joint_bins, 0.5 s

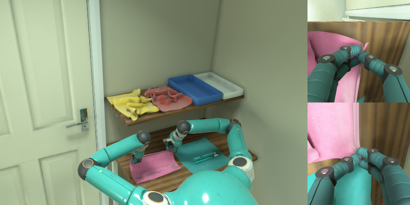R joints 113 67 -61 123 72 -94 82, 540 -140 79, 48 -1 -88, 88 -4 48, 0, tips 0 -6 146, 12 5 147, -12 6 147. L joints 117 60 -65 118 -109 92 80, 551 89 80, 49 -2 -87, 87 -4 49, 0, tips 0 7 146, 12 -4 147, -12 -4 148. Torso joints 310. Base. Camera -562 653 1069, 76 -46 -46, -50 -86 4

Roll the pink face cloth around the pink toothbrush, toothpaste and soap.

141 131 144 167 168 104 167 0 128 128 128 128 128 128 128 128 128 137 135 145 168 165 151 161 0 128 128 128 128 128 128 128 128 128 128 128 128 128
